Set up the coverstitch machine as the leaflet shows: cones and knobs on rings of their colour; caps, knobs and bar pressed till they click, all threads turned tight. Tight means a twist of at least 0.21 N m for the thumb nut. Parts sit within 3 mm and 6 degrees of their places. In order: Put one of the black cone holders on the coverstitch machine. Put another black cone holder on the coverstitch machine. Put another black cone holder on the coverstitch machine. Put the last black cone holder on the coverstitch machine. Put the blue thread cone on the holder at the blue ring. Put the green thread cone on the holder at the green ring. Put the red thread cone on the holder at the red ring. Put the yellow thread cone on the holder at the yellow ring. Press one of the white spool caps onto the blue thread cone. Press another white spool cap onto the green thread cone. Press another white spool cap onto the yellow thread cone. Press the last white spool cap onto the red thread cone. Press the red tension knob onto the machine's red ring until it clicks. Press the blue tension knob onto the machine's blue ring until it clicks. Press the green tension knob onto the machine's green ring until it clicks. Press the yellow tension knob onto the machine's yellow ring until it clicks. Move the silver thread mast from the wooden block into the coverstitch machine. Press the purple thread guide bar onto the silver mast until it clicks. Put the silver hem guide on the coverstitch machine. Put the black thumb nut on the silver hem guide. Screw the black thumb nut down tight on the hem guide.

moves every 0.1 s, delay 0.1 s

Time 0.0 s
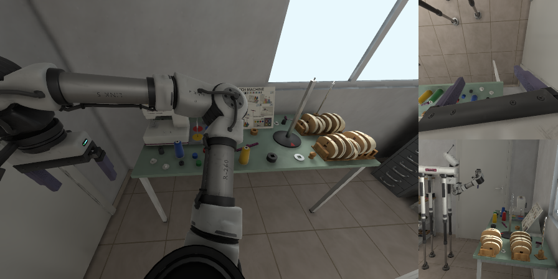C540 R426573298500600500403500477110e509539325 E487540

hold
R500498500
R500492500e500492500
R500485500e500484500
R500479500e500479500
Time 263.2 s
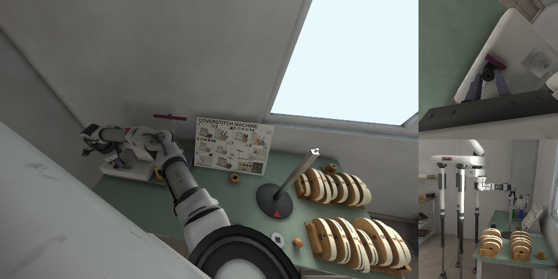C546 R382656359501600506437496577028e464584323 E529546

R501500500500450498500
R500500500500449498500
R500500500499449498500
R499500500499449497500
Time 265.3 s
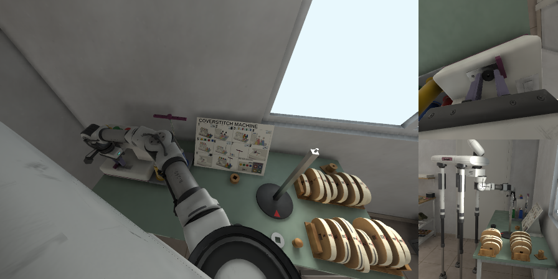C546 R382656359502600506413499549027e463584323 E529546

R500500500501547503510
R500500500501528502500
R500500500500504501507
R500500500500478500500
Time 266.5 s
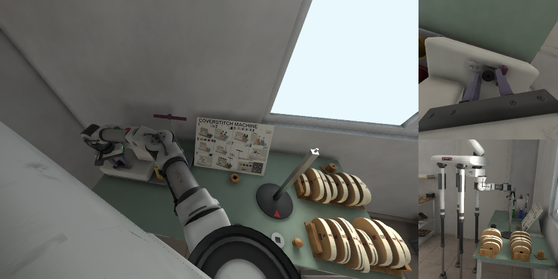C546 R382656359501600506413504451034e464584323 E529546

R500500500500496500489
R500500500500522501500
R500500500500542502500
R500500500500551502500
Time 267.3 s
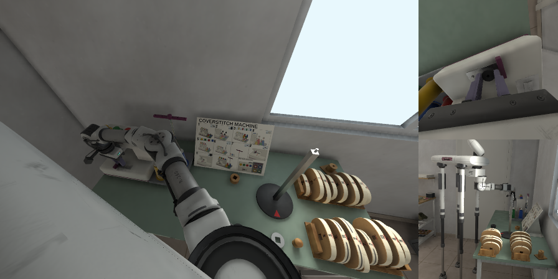C546 R382656359502600506413499549027e463584323 E529546

R500500500501547503510
R500500500501528502500
R500500500501504501507
R500500500500478499500
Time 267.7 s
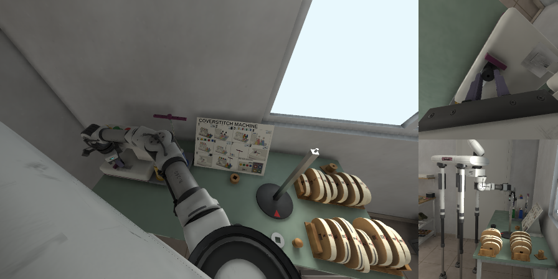C546 R382656359501600506440496580036e464584323 E529546

R500499500500458498500
R500500500500450498500
R500500501499449498500
R500500500499449497500
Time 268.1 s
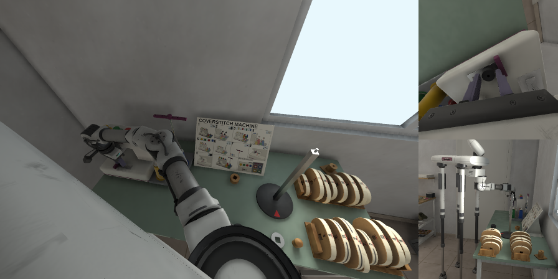C546 R382656360501600506403500523034e464584323 E529546

R499500500500449497500
R500500500500449498500
R500500500499453498494
R500500500500472498500
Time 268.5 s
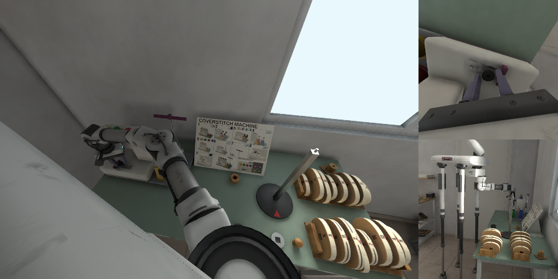C546 R382656360501600506413504451034e464584323 E529546

R500500500500496500489
R500500500500522501500
R500500500500542502500
R500500500501550502500
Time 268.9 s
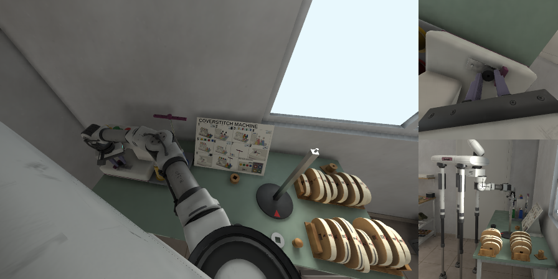C546 R382656359501600506403503474027e464584323 E529546

R500500500501551503495
R500500500501551503500
R500500500500551503500
R500499500500551503500
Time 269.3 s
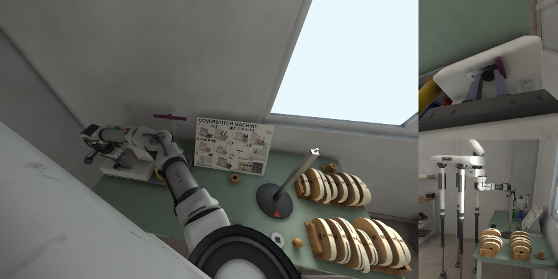C546 R382656359502600506413499549027e463584323 E529546

R500499500501547503510
R500499500501528502500
R500500500501504501507
R500500500500478499500
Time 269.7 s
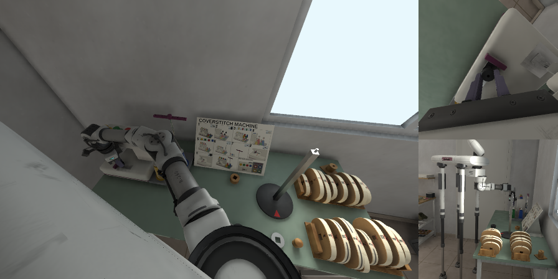C546 R382656359501600506440496580036e464584323 E529546

R500500500500458498500
R500500500500450498500
R500500501500449498500
R500499500499449497500
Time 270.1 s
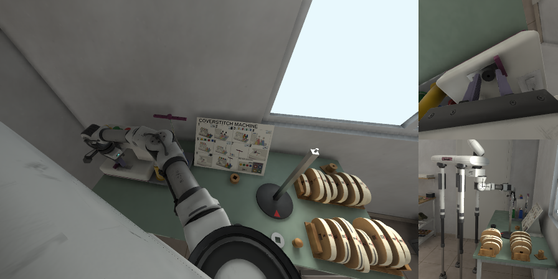C546 R382656359501600506403499523034e464584323 E529546

R500500500499450497500
R500500500500450497500
R500500500500453498500
R500500500500470499500
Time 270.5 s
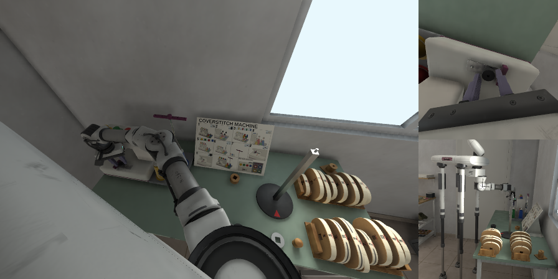C546 R382656359501600506413504451034e464584323 E529546

hold
hold
hold
R500500500500501500494
R500500500500506500489
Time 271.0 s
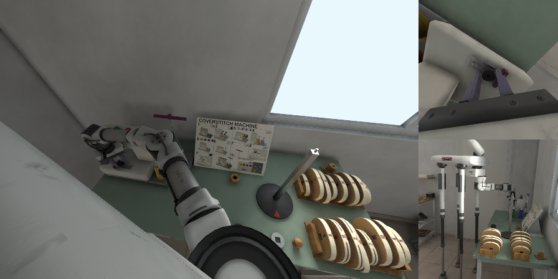C546 R382656359501600506418504443034e464584323 E529546

R500501500500524501500
R500501500500542502500
R500500500500550502500
R500500500500551503495
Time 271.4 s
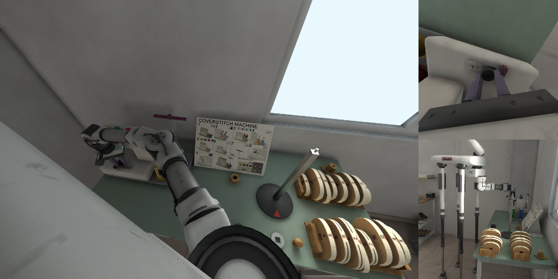C546 R382656359501600506401502484027e464584323 E529546

R500500500501551503500
R500500500501551503500
R500500500501551503500
R500500500501547503510
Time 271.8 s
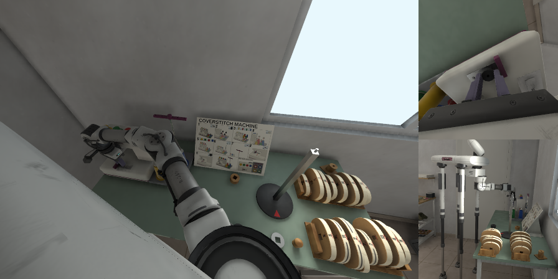C546 R382656359501600506418498557027e464584323 E529546

R500500500501528502500
R500500500500504500507
R500500500500478499500
R500500500500458498500
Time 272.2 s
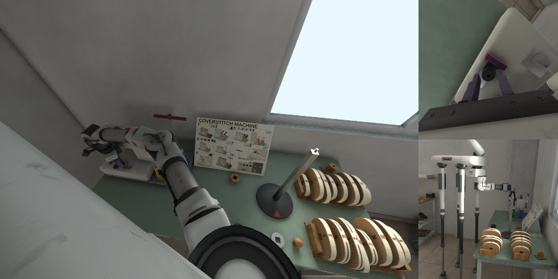C546 R382656359502600506436497577036e464584323 E529546

R500500501500450498500
R500500500499449498500
R500500500499449497500
R500500500500449497500
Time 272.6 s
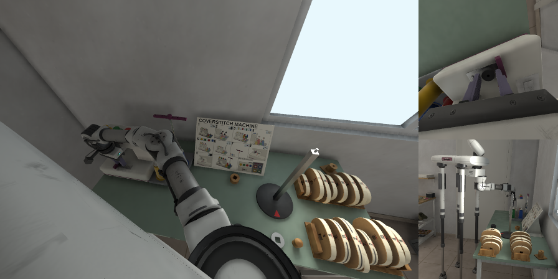C546 R382656359501600506401500514034e464584323 E529546

R500500500500449498500
R500500500499453498494
R500500500499472498500
R499500500500496499489
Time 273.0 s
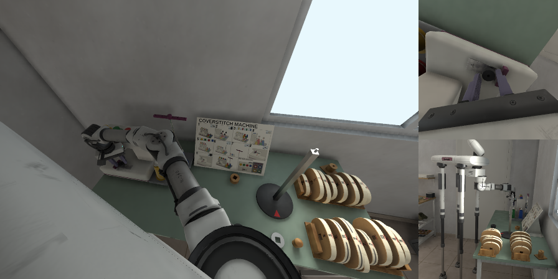C546 R382656359501600506416504446034e464584323 E529546

R500500500501522501500
R500500500501542502500
R500500500500550503500
R500500500500551503500
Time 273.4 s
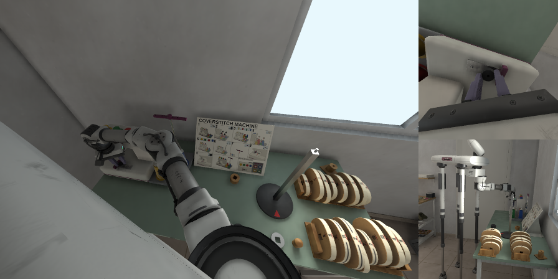C546 R382656359501600506403503474027e464584323 E529546

R500500500501551503495
R500500500501551503500
R500500500501551503500
R500500500501547503510
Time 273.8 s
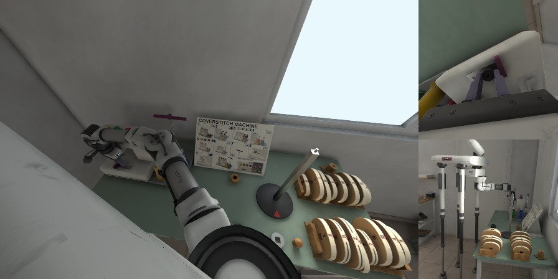C546 R382656359501600506418498557027e464584323 E529546

R500500500500528502500
R500500500500504501507
R500500500500478499500
R500500500500458498500
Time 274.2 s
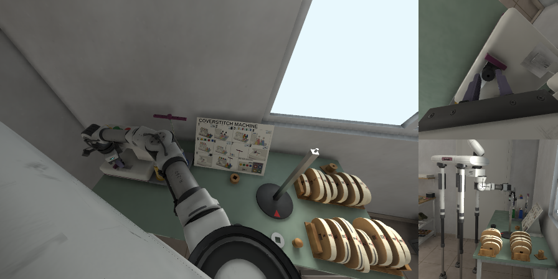C546 R382656359501600506436496577037e464584323 E529546

R500500500500450497500
R500500500500449497500
R500500500499449498500
R500500501499449498500
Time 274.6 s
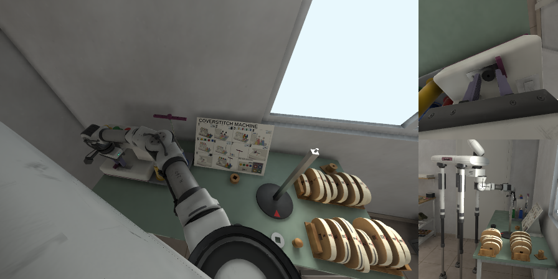C546 R382656359501600506401500514034e464584323 E529546

R500500501500450497500
R499500500500453497494
R500500499500472499500
R500500500500496500489
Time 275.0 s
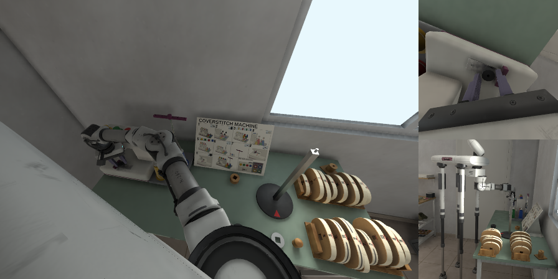C546 R382656360501600506416504446033e464584323 E529546

R500500500500522501500
R500500500500542502500
R500500500500550503495
R500500500501551503500
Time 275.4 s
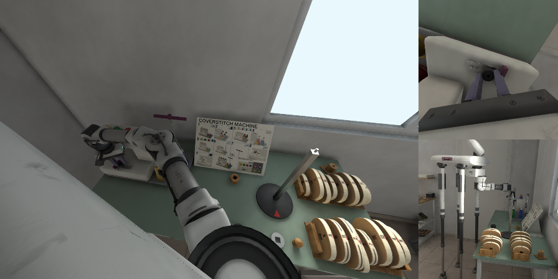C546 R382656359501600506401502484027e464584323 E529546

R500499500501551503500
R500499500500551503500
R500499500500551503500
R500499500501547503510
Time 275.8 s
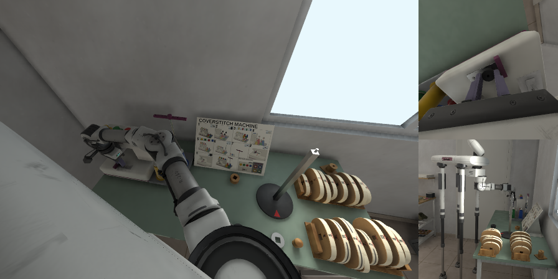C546 R382656359501600505418498557027e464584323 E529546

R500499500501528502500
R500500500501504500507
R500500500500478499500
R500500500500458498500
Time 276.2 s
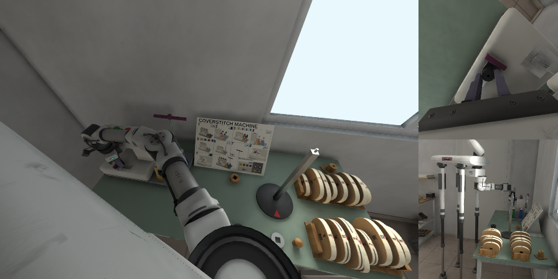C546 R382656359502600506436496577037e464584323 E529546

R500500501500450498500
R500500500499449498500
R500500500499449497500
R500500500500449497500
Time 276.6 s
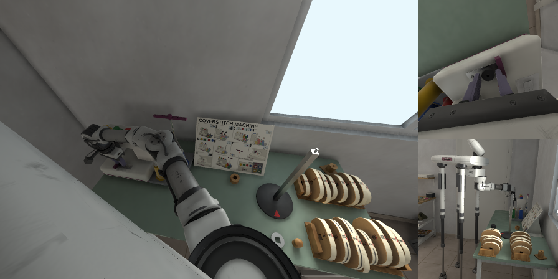C546 R382656359501600506401500514034e464584323 E529546

R500500500500450498500
R500500500499453498500
R500500500500470498500
hold
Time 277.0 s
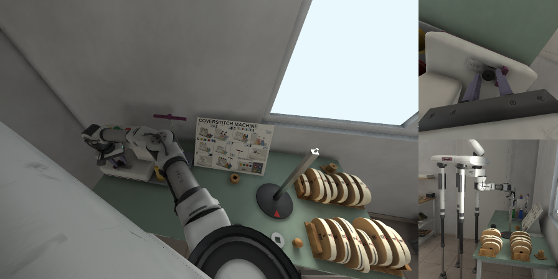C546 R382656359501600506416504446034e464584323 E529546

R500500500500499500500
hold
hold
R500500500500502500494
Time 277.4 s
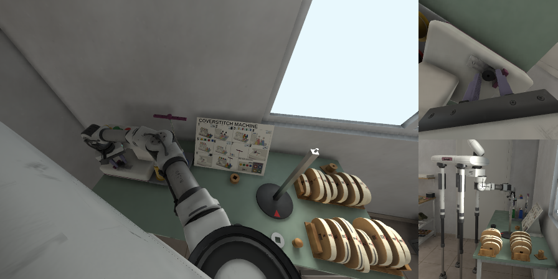C546 R382656359501600506418504443034e464584323 E529546

R500500500500506500489
R500500500500523501500
R500500500500542502500
R500500500501550503500
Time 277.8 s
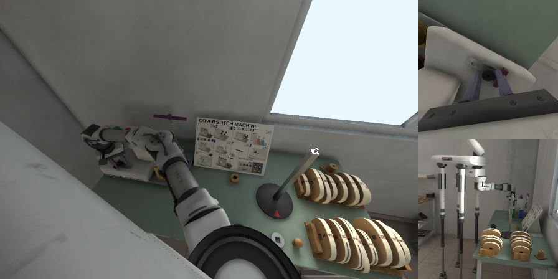C546 R382656359501600506406503465030e464584323 E529546

R500500500501551502500
R500500500500551503500
R500500500501551503494
R500500500501551503500
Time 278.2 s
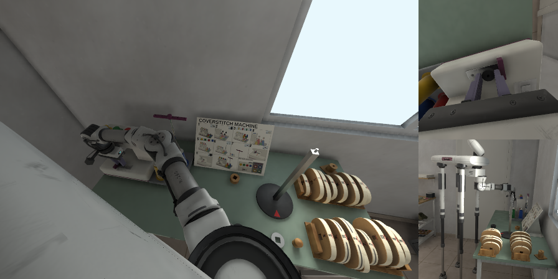C546 R382656359501600506408499540028e463584323 E529546

R500500500501547503490
R500500500501528502500
R500500500501504501510
R500500500501478500505
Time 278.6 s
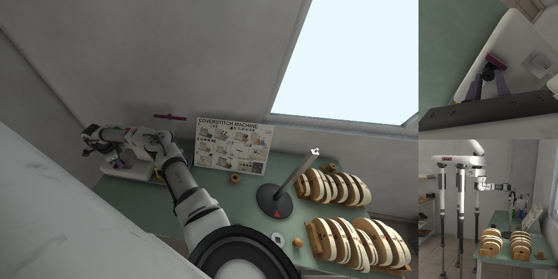C546 R382656359502600505441497581028e463584323 E529546

R500500500500458499500
R500500500500449498500
R500500500500448497500
R500500500500449497500
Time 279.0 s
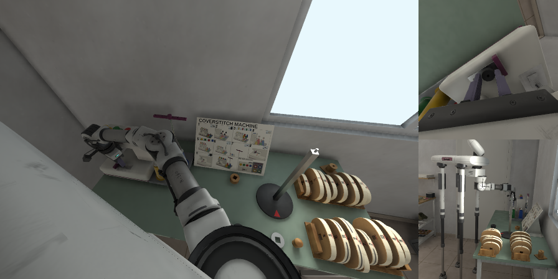C546 R382657359501600506405499532033e464584323 E529546

R500500500500449497500
R500500501499449497500
R500500501499453498495
R500500500500472499500
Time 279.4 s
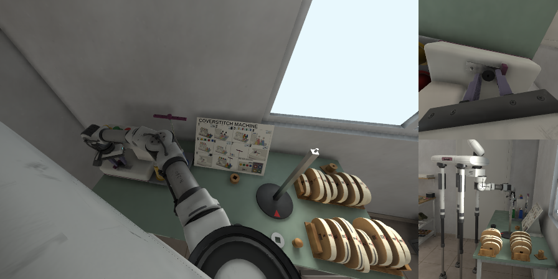C546 R382656360501600506409503458028e464584323 E529546

R500500500500496500494
R500500500500523501500
R500500500500542502500
R500500500500550502500
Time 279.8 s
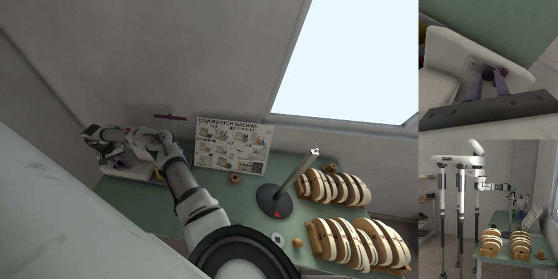C546 R382657360501600506406503465027e464584323 E529546

R500500500501551503500
R500500500501551503500
R500500500500551503500
R500500500500551503500
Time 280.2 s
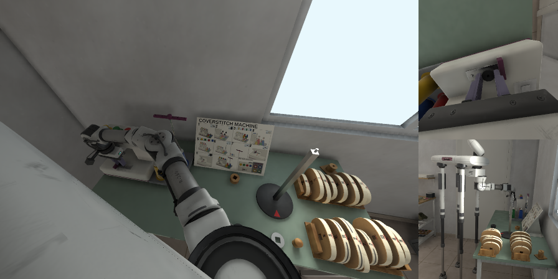C546 R382657359502600506408499540027e463584323 E529546

R500500500501547503510
R500500500501528502500
R500500500501504501507
R500500500500478499500
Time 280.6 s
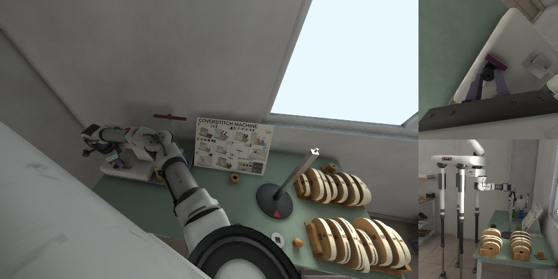C546 R382657359502600505441496581027e464584323 E529546

R500500500500458498500
R499500500500450498500
R500500501500449498500
R500500500499449498500
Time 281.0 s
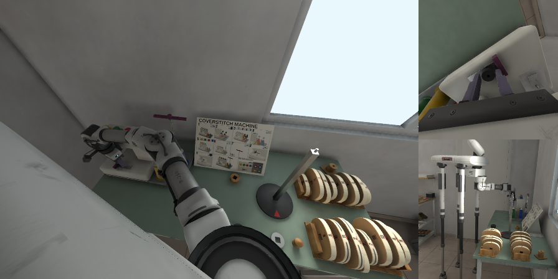C546 R382657359501600506405499533034e464584323 E529546

R500500500499449497500
R500500500500449497500
R500500500500453498494
R500499500500472499500
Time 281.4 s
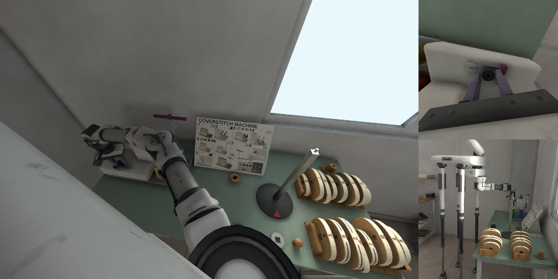C546 R382657359501600506409503458034e464584323 E529546

R500500500500496499489
R500500500500522501500
R500500500500542502500
R500500500500550503500
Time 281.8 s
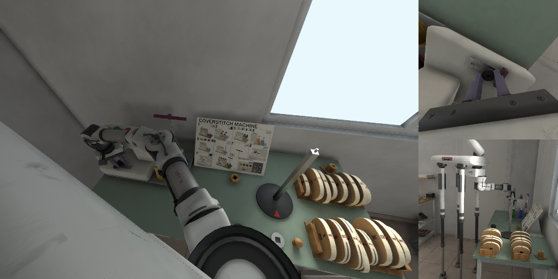C546 R382656360501600506406503465027e464584323 E529546

R500500500501551503495
R500500500501551503500
R500500500500551503500
R500500500500551503500
